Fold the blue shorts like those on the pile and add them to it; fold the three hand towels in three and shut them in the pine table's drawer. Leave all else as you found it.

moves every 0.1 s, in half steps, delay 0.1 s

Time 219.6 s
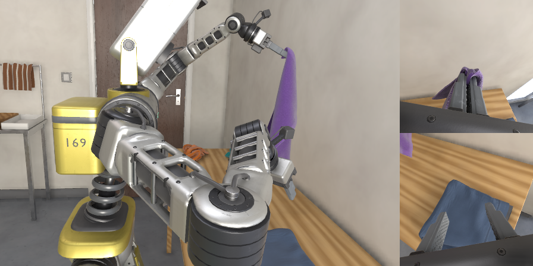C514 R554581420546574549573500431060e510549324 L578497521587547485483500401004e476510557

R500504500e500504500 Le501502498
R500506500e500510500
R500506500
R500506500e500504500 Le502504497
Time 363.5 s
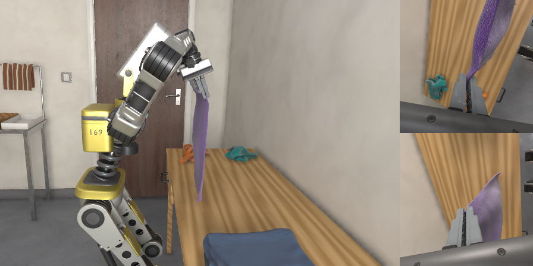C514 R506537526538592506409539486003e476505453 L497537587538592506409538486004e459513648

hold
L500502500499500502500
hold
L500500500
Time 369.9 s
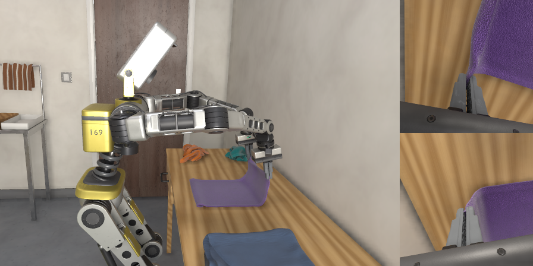C514 R577618537520598503403520486003e515550486 L568618598520598503403520486004e495555632

hold
hold
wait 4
R505482503500500496500 L504482500500500496500
R510464504501500491500 L510464504501500491500e493476507
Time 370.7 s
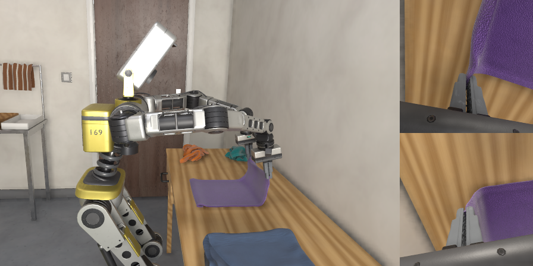C514 R577618537520598503403521486003e515549486 L568618598520598503403521485004e495554632

R511454505502500489500 L511454505502500489500
R511456505502500489500e492468495 L511456505502500489500
R513456506500500488500 L511456505500500488500
R513456506500498488500 L513456506501500487500
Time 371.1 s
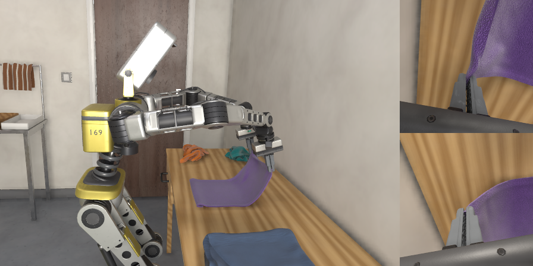C514 R580608538529596505405529486003e514543485 L571608599528596504405529486004e493549634

R510456506500498488500 L513456506501500487500
R511456505503500488500 L511456505502500489500
R510456504502500489500 L507456504502498489500
R505460503501500491500 L505458503501500491500
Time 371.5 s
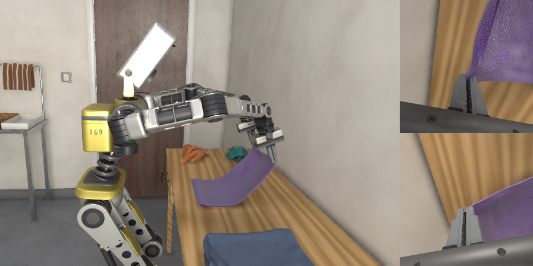C514 R582599539537593506408537486003e512538484 L573599600537593506408537486004e492545636

R502460504501500491500 L503460502501500491500
R502460504501500491500 L502460504503500492500
R503458502502500494500 L502460504503500492500e491478504
R503460502502500494500 L503460502500500493500e492478502
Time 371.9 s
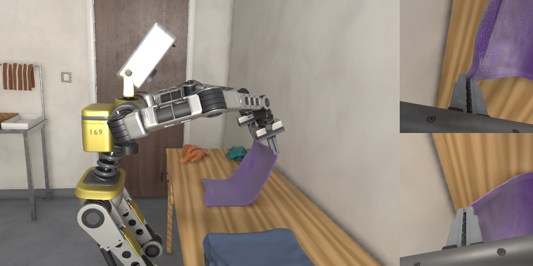C514 R583590540542590506411543486003e511534483 L574590601542590507411543486004e490541637

R503460502500500493500 L503462502500500493500
R502464501500500493500 L502462504502500494500
R501476503 L501476503
R500492500501500498500
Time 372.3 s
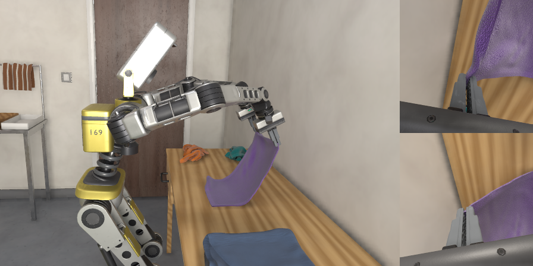C514 R583582540546588507413547486003e509531483 L574582601546589507413547486004e489538637

L501500498
L501500498499500497500
hold
hold
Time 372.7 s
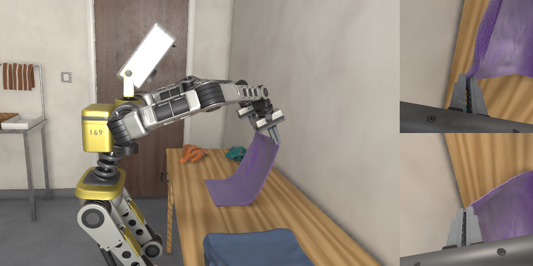C514 R583582540546588507413547486003e509531483 L574582601547588507413547486004e489538637

hold
hold
hold
hold
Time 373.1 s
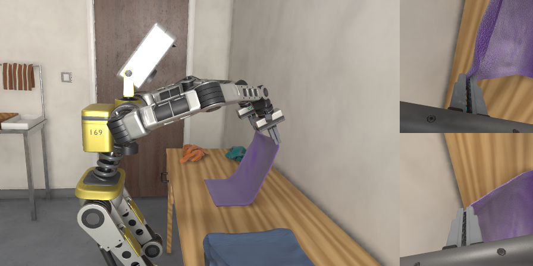C514 R583582540546588507413547486003e509531483 L574582601547588507413547486004e489538637

hold
hold
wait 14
R508516503 L508518503
R514534504 L514534504
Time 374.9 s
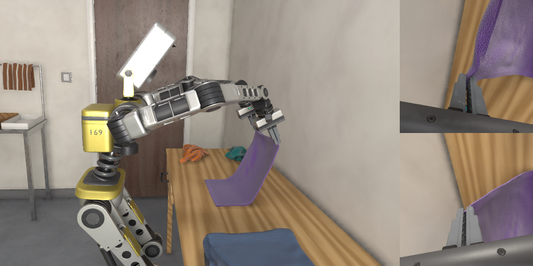C514 R584582540546588507413547486003e510532483 L574582601547588507413547486004e489539637

R518544505 L518542505
R518540505 L518540505
R517538506 L517540506
R517540506 L517542506500500500500
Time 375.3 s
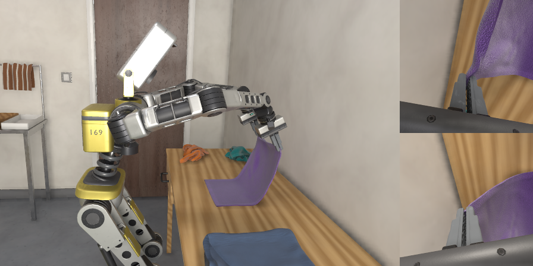C514 R587591541546589507413547486003e512537486 L578591602547588507413547486004e491544636

R517540504 L517540506
R517540504 L516540505e511516490
R517540504 L514540504e508512491
R514540504 L514540504
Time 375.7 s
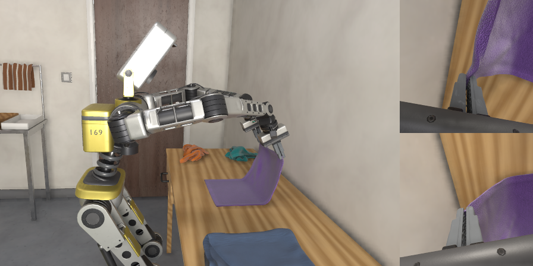C514 R591599542546589507413547486003e514543489 L581600603546588507413547486004e493548634

R512540503 L512540503
R512540503501502498500 L512540503
R512540503 L512538503
R512540503 L512540503
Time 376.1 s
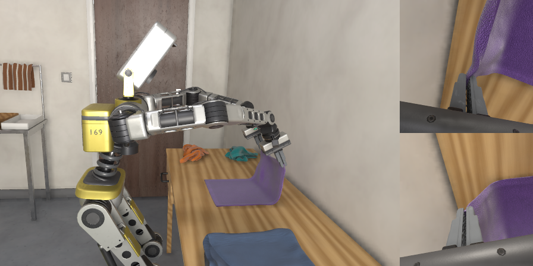C514 R594608543546588507413547487003e515549492 L584609604546588507413547486004e495552632

R512538503 L512540503
R511538502 L511538502
R499536502 L500534500502500501500
R488530500499500502500 L488530500
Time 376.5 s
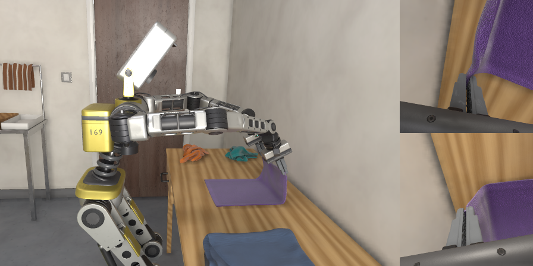C514 R596617544546588507413547487003e516554495 L586617605546588507413547486004e496557630

R484526499 L481528500501500503500
R484528499500500504500 L483528501
R484530499 L484528499498500503500
R482528498499500502500 L482528498
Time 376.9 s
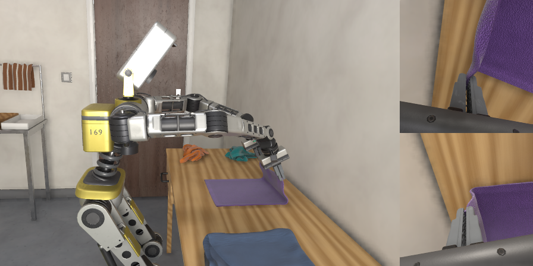C514 R592623544544589507412545487003e516556493 L583623604544589507412545486004e495560632

R478526498 L478526498499502502500
R473524497 L475524498
R474524496e500492486 L473524497e494496513
R473524497e499490490 L472524496
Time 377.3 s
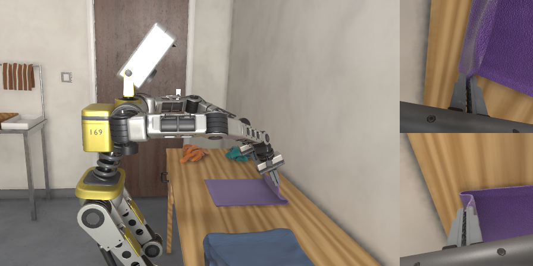C514 R587629543544590506411544487003e516555490 L578629604543590506411544487004e494560636

R473524497 L473524497
R473524497 L473524497
R472524496 L473524497
R472524496 L472524496
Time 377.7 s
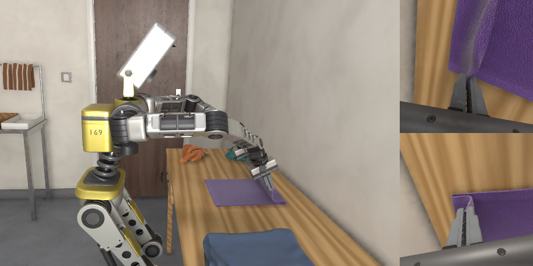C514 R581635542544590506411544487003e516554488 L571635603543590506411544487004e492561639

R472526496e499508483 L470526495501500498500
R469528497502500497500e501518477 L469528497500500496500
R467528496502500494500 L467528496502500494500
R467528496500500493500 L466528497502500494500
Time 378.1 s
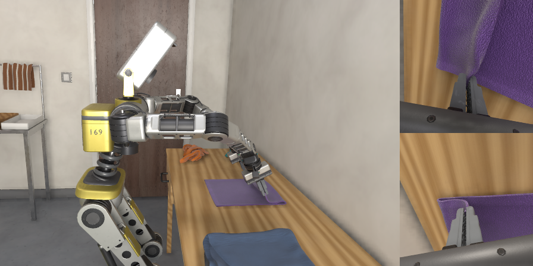C514 R575640541545589507412546487003e516556484 L565640602545589507412545487004e490563642

R467528496500500493500e499516483 L467526496500500493500
R469526497502500494500e500526478 L470524495500500493500
R482514498e498518485 L481516497
hold
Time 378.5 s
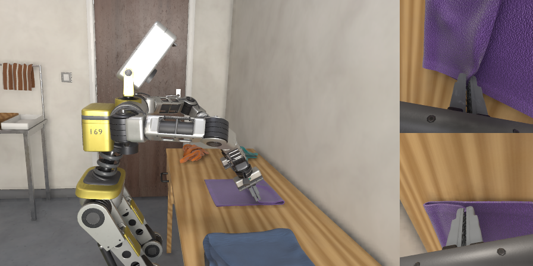C514 R568646541549587507414550487003e515560481 L559645601549587507414549487004e488565644

R500500500
hold
R500500500500500500519 L502500501500500500518
R501498498 L500498500
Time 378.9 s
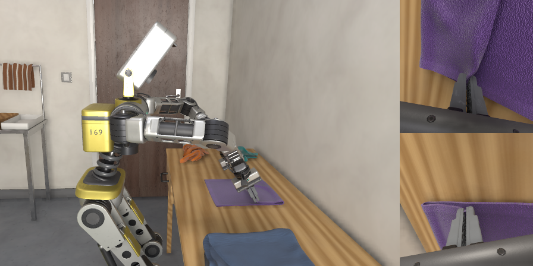C514 R568646540549587507414550487004e515560480 L558646601549587507414549487007e488565645

R499496497499500502500 L500496500501500503500
R497494498500498504500 L500494500
R497492498500498504509 L498492499500500504508
R494488498498500506500 L494488498498500506500
